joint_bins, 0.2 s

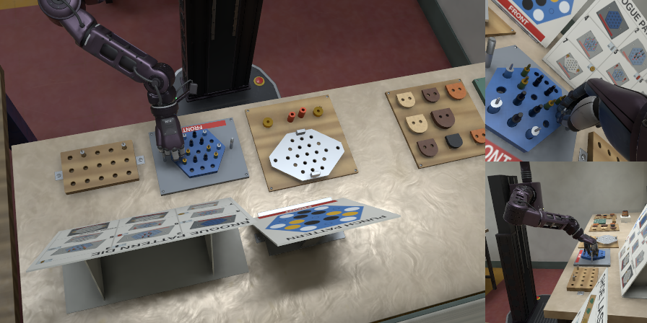R joints 56 76 -83 122 27 -52 72, 453 -280 843, 9 0 -100, 100 -4 9, 1, tips 12 32 104, 20 46 106, 5 45 105, -9 36 47, -18 35 43. Torso joints 645. Base. Camera 964 -362 1908, -38 20 -90, 29 95 9

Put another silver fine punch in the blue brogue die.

128 128 128 128 128 128 128 9 127 122 129 129 133 129 128 132 129 128 128 128 128 128 128 128 128 128 128
